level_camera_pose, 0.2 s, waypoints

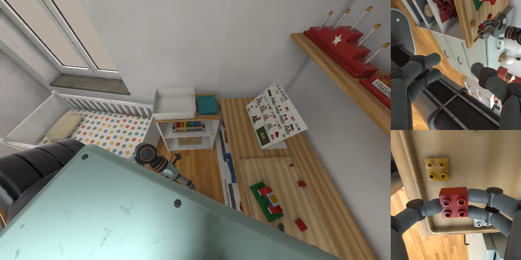R 371 824 -119, 0 100 0, 100 0 3, 26, tips 0 -23 129, 12 19 130, -12 20 130. L -31 596 98, 63 68 -37, 62 -73 -30, 39, tips 0 29 146, 12 -28 147, -12 -28 147. Base. Camera 868, 0 84 54, 100 0 0
R593706220500600500600500503026t500500500i500500500m500500500 L492649274563568463562427470039t500500500i500500500m500500500 B500500500

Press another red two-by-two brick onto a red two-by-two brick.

R596698228500600500600500510011t500516493i500487494m500487494 Li500500499m500500499
